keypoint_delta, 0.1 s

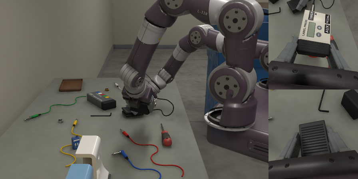R -14 545 1371, -72 63 -28, -35 1 93, 65. L 22 420 1091, 14 71 69, 94 14 -32, 70. Base. Camera 577, 0 31 95, 100 1 0

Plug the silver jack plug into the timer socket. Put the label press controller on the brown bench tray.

R499466500498501509505500490 L468496513483494514498499496 B500500500
